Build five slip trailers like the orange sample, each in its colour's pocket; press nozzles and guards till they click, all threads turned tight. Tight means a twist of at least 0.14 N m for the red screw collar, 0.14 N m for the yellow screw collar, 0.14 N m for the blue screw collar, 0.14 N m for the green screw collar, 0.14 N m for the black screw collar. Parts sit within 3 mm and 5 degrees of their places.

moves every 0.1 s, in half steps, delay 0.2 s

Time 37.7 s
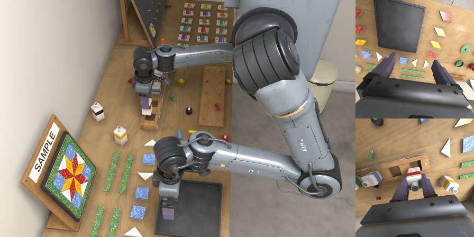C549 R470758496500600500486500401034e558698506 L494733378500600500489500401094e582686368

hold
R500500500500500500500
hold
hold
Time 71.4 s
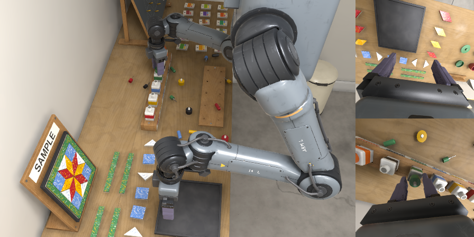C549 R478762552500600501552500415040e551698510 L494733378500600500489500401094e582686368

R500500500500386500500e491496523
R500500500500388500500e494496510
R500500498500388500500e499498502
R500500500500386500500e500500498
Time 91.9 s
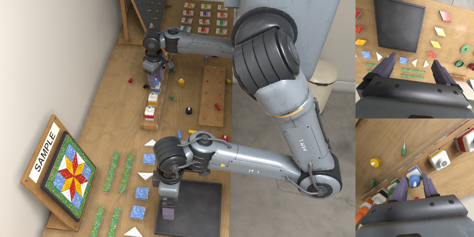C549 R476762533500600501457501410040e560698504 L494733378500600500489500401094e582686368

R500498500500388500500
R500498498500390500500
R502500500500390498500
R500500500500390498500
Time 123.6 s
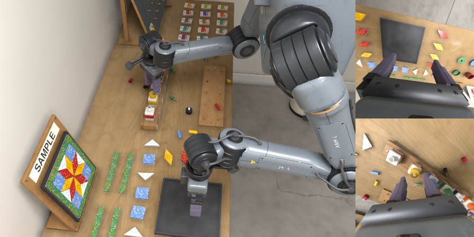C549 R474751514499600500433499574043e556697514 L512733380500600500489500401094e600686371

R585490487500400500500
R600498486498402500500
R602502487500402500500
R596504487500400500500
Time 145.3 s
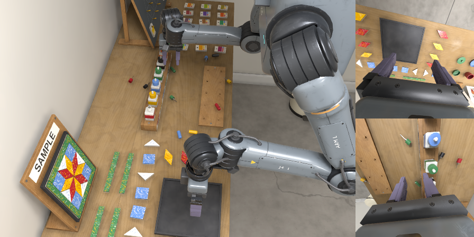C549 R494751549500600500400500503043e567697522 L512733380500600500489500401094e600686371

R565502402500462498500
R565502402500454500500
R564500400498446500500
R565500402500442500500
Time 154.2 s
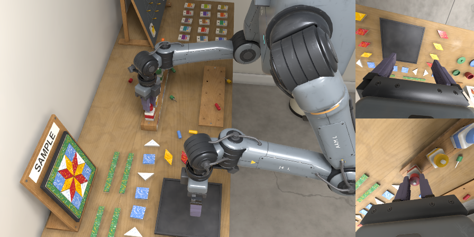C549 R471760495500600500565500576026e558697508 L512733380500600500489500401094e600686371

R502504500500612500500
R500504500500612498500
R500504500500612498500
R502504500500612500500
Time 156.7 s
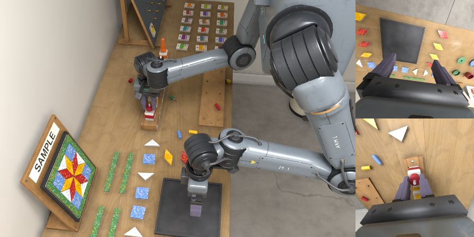C549 R471761495500600500401500511026e550695497 L512733380500600500489500401094e600686371

hold
R501502498
R502500500500492502500
R500500500500452502500
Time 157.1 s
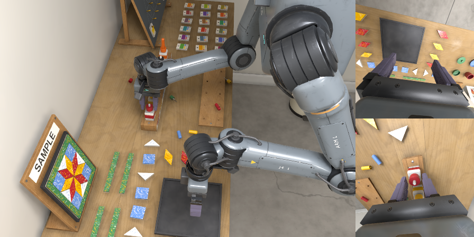C549 R471761495500600500401500511039e550695496 L512733380500600500489500401094e600686371

R500500500500408500500
R500500500500390498500
R500500500500388500500
R500500500498388500500
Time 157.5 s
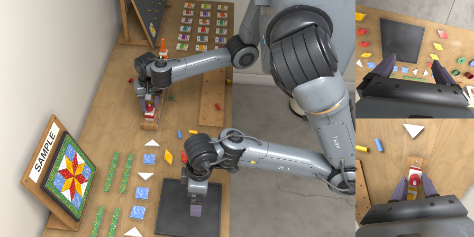C549 R471761495500600500407500464039e553696499 L512733380500600500489500401094e600686371

R500500500498388500500
R500500500500388500500
R500500500500386500500
R500500500498388500500
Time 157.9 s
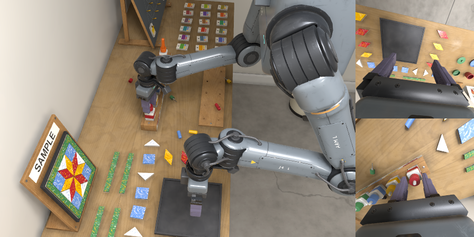C549 R471761495500600500468500405039e558697504 L512733380500600500489500401094e600686371

R500500500500388500500
R500498500500388500500
R500498500500388500500
R500500500500388500500
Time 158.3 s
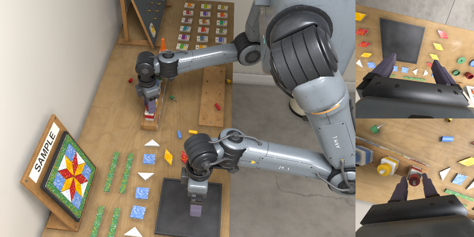C549 R471761495501600500552500415039e560698506 L512733380500600500489500401094e600686371

R500500500500388500500
R498500500498388500500
R498500500498388500500
R500500498500386500500
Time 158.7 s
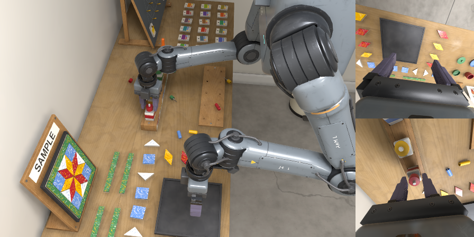C549 R471761495500600501599500485039e560698508 L512733380500600500489500401094e600686371

R502500500500386500500
R500500500500388498500
R498500500500388500500
R500500500500388500500
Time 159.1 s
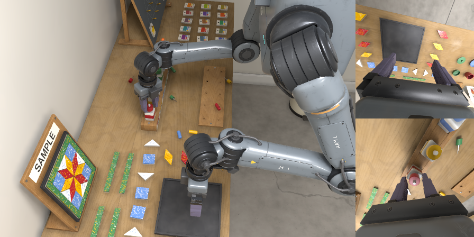C549 R471761495500600500574500567039e557697509 L512733380500600500489500401094e600686371

R502500500500388500500e476494512
R500500500500388500500
R500500500500388498500e475492516
R498498500500388498500e482492511
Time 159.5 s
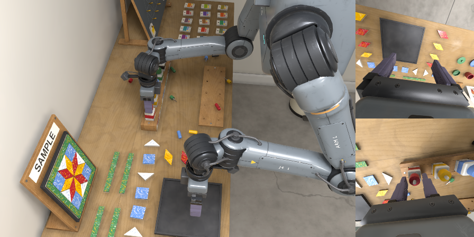C549 R471761495499600500496499600039e552696512 L512733380500600500489500401094e600686371

R500500498500390500500
R500500500500402500500e471490532
R499500502500422498500
R500500498500454498500
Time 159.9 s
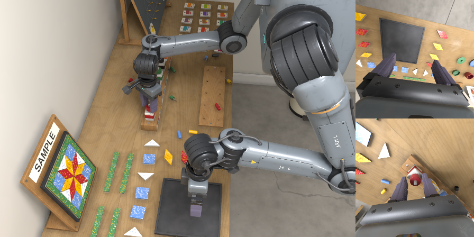C549 R471761495499600500422499563039e546694517 L512733380500600500489500401094e600685371

hold
hold
hold
R500500500
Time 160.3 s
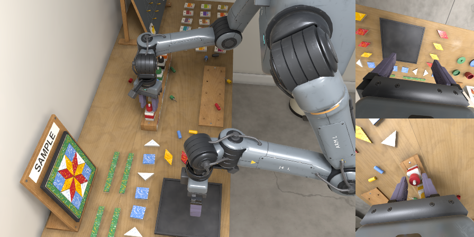C549 R471761495500600500408500538039e542692521 L512733380500600500489500401094e600686371

R500500500500500500460
hold
hold
hold
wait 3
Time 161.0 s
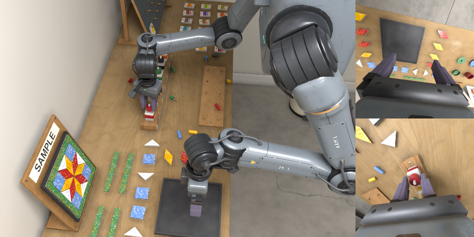C549 R471761495500600500408500538027e542692521 L512733380500600500489500401094e600686371

hold
R500500500500526500500
R500500500500572500500
R500500500500600502500
R500502500500608502500
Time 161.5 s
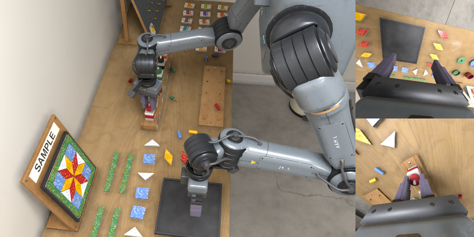C549 R471761495500600500411500546026e542692520 L512733380500600500489500401094e600686371

R500500500500610500500
R500500500500610500500
R500502500500610502500
R500502500500610502500
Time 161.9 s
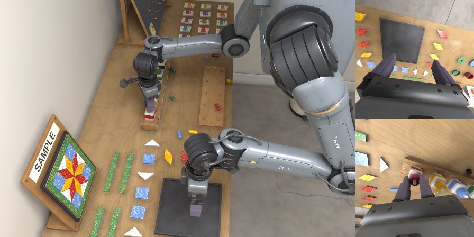C549 R471761495500600500472500596026e549695512 L512733380500600500489500401094e600686371

R500500500500608500500
R500500500500608500500
R500500500500608500500
R500502500500608500500
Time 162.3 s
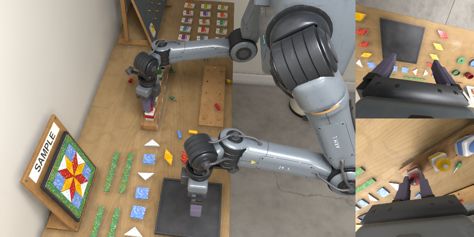C549 R471761495500600500554500584026e555697509 L512733380500600500489500401094e600686371

R500500500500610500500
R502500500500610500500
R502502500502608500500
R500502500500610500500
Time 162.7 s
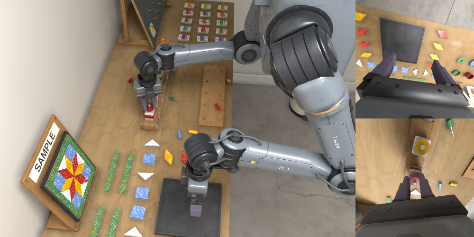C549 R471761495500600500599500515026e559697507 L512733380500600500489500401094e600686371

R500500500500610500500
R500500500500610500500
R500502500500608500500
R500502500500608500500
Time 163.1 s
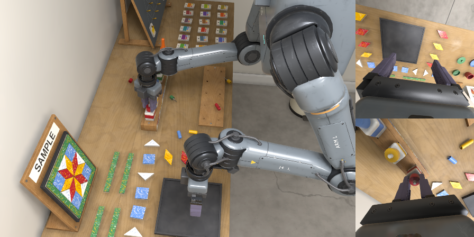C549 R471761495500600500576500435026e561698507 L512733380500600500489500401094e600686371

R500500500500610500500e486496487
R500500500500610500500
R500502500500608500500
R500502500500608500500
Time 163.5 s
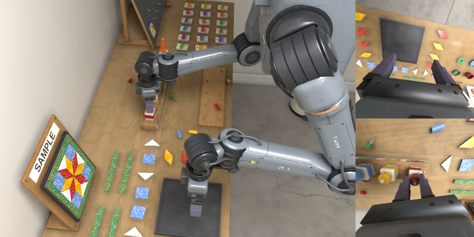C549 R471761495500600500502500400026e559697505 L512733380500600500489500401094e600686371

R500500500500610500500
R500500500500610500500
R500500500500610500500
R500500500500610500500
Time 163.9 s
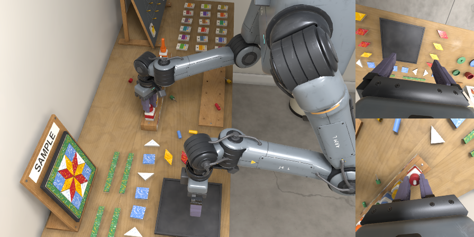C549 R471761495500600500426500432026e555696501 L512733380500600500489500401094e600686371

R500502500500608500500e485494481
R500502500500608500500e498500499
R500500502500602500500e500500500
R500500500500588500500e500500502
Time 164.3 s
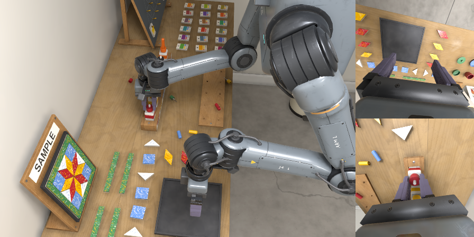C549 R471761495499600500401499511026e551695496 L512733380500600500489500401094e600686371

R500500500500562500500e501500504
R500500500500528500500
hold
hold
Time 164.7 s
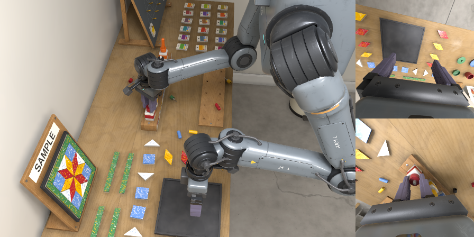C549 R471761495500600500427500569026e551695496 L512733380500600500489500401094e600686371

R500500500500502500513
hold
hold
hold
hold
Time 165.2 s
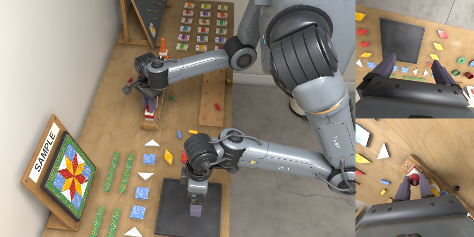C549 R471761495500600500430500571029e551695496 L512733380500600500489500401094e600686371

hold
R500500500500496500500
R500500500500472500500
R500500502500446500500
R500500502500444500500
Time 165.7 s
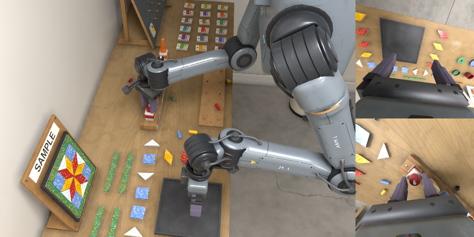C549 R471761495500600500429500570039e551695496 L512733380500600500489500401094e600686371

R502500500500454500500
R501500498500472500500
hold
hold
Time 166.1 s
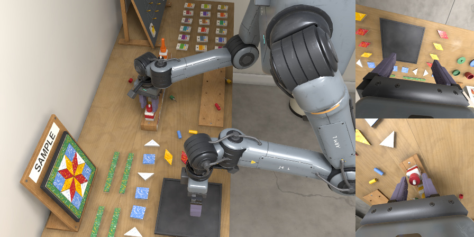C549 R471761495500600500408500538039e553696499 L512733380500600500489500401094e600686371

hold
R500500500500500500460
hold
hold
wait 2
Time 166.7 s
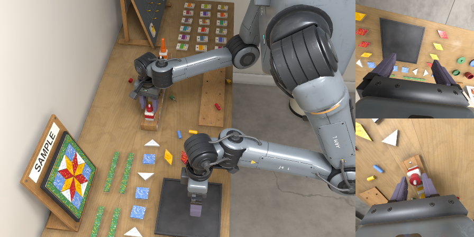C549 R471761495500600500406500534039e554696500 L512733380500600500489500401094e600686371

hold
R500500500500514500500
R500500500500538500500
R500500500500550500500
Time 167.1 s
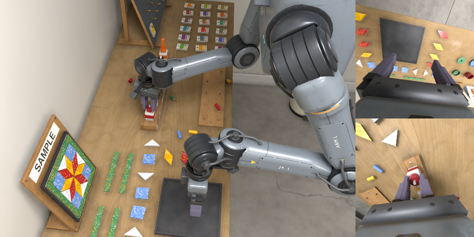C549 R471761495500600500406500534027e554696500 L512733380500600500489500401094e600686371

R500500500500550500500
R500500500500538500500
hold
hold
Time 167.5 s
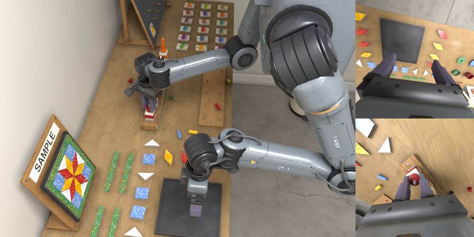C549 R471761495500600500421500562027e551695497 L512733380500600500489500401094e600686371

R500500502500504500510
hold
hold
hold
hold
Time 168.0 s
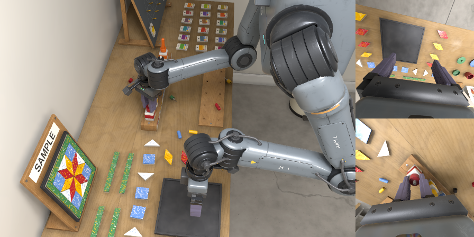C549 R471761495500600500425500566026e551695496 L512733380500600500489500401094e600686371

R500500498
R502498500
R506484509500498500500
R513472519498488500500e522510554
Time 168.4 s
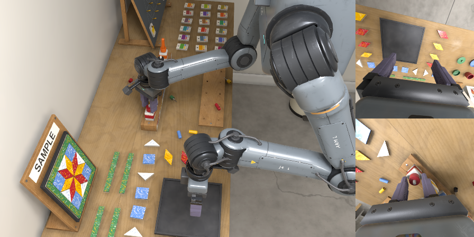C549 R471761495500600500426500568036e551695496 L512733380500600500489500401094e600686371

R522476532496452501500e545514557
R532484538496416501500
R531490536496400501500
R529494534494394501500
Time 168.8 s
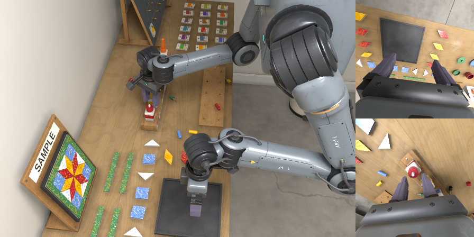C549 R474757499499600499416500554036e556697506 L512733380500600500489500401094e600686371

R526498533494394499500
R526498531496394499500
R524498531496394499500
R524500529495394497500
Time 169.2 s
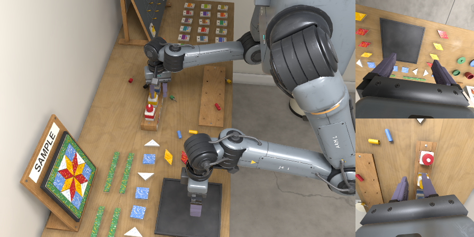C549 R481755507502600495403500477036e567698508 L512733380500600500489500401094e600686371

R523500527497394497500
R521500528499394496500
R522500530499394496500
R522500530499394496500
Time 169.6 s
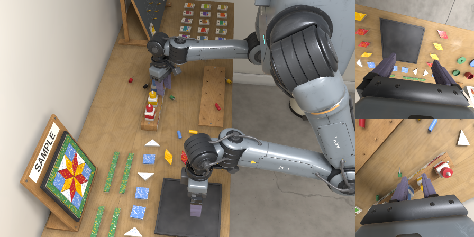C549 R486755514507600496451500413036e571698508 L512733380500600500489500401094e600686371

R519500526501394496500
R516500525503394495500
R514500525503394495500
R514502525503394495500
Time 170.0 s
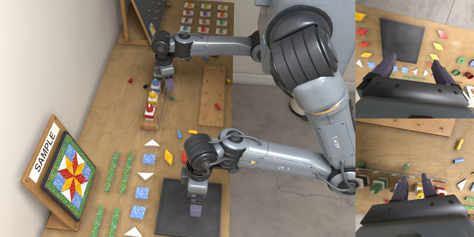C549 R491755520511599504531500405036e575698511 L512733380500600500489500401094e600686371

R512504524503394497500
R511504520504394499500
R506508515504394499500
R503516512504396499500
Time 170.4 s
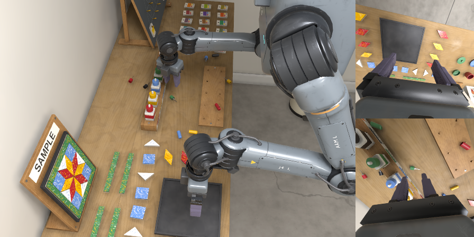C549 R494755526506599514591500459036e580698517 L512733380500600500489500401094e600686371

R498528507504396501500
R498544500505404503500e510474592
R498562500502438501500e495472588
R500572500500476500500
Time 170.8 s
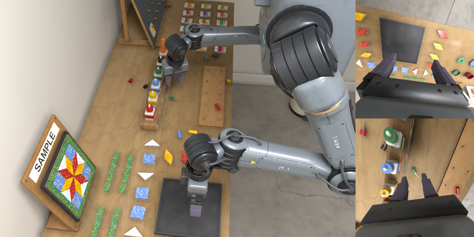C549 R494759528492598518592500539036e584695528 L512733380500600500489500401094e600686371

R498558499
R500536500
R500514500
hold
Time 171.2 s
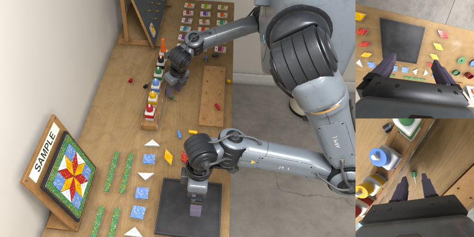C549 R494773528487598516577499564036e581691542 L512733380500600500489500401094e600686371

R500500500
hold
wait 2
R498512499500502502496
R497526497500504502500
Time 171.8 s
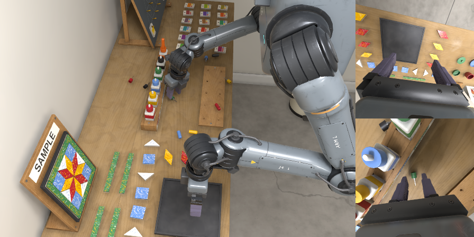C549 R494775528487598516578500563036e581690543 L512733380500600500489500401094e600686371

R497528497
R498524499
R500516500
R502510500
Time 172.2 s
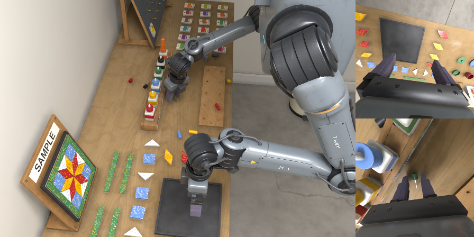C549 R494780528487598516579500562032e579690544 L512733380500600500489500401094e600686371

R500506500
hold
hold
R498500500500500500467
hold
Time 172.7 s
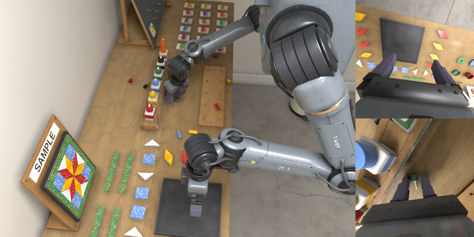C549 R494782528487598516579500562032e578690544 L512733380500600500489500401094e600686371

hold
hold
hold
R500500500
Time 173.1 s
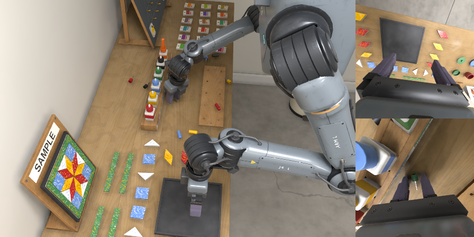C549 R494782528487598516579500562030e577690544 L512733380500600500489500401094e600686371

R500500500
hold
R500490500
R500470500
R500442500500514500500
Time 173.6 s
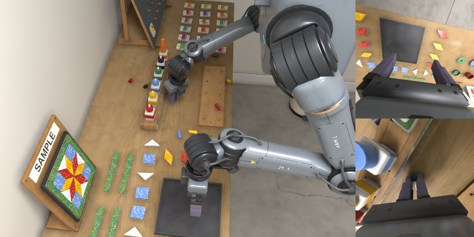C549 R494782528487598516579500562015e578690544 L512733380500600500489500401094e600686371

R502414500500534498500
R501410498497560497500
R504428499493586498500
R506448499489602497500
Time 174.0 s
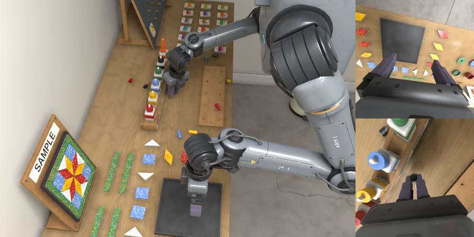C549 R494769528489598517586501552015e582692539 L512733380500600500489500401094e600686371

R505460497485606499500
R502468493483604504500
R501474494483604506500
R499478494484602510500
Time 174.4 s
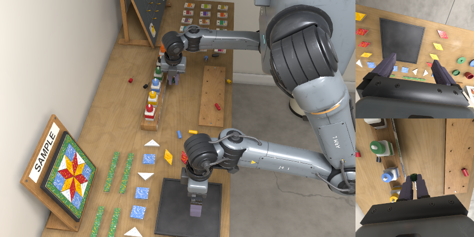C549 R495756528501599512598501481015e583697515 L512733380500600500489500401094e600686371

R495482497485602516500
R495486497487602522500
R494488499490600527500
R491490504495598532500
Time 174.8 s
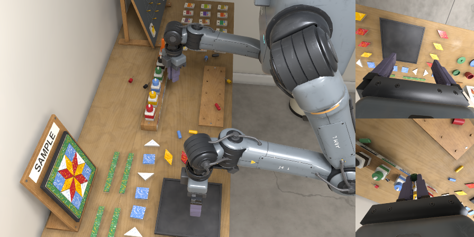C549 R494751526497600498555500416015e582697501 L512733380500600500489500401094e600686371

R490494509503596536500e568488516
R487494515511586545500e571486536
R483494525519570553500e560484518
R476492539529546561500e551482498
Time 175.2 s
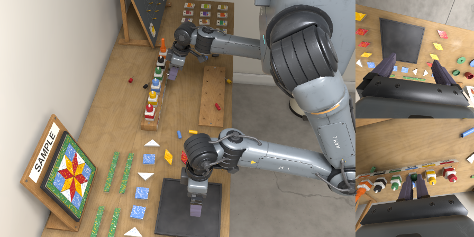C549 R492749527473596506481500402015e593695497 L512733380500600500489500401094e600686371

R469490551538520565500e546482503
R463488560541504566500
R457488568541498566500
R457498568537498559500
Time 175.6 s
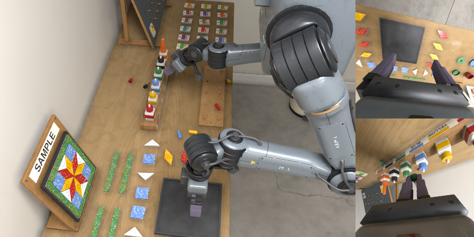C549 R487747535441571538446500416015e605691499 L512733380500600500489500401094e600686371

R462512565530498546500
R474524545519498528500
R489528521509500512500
R497522503
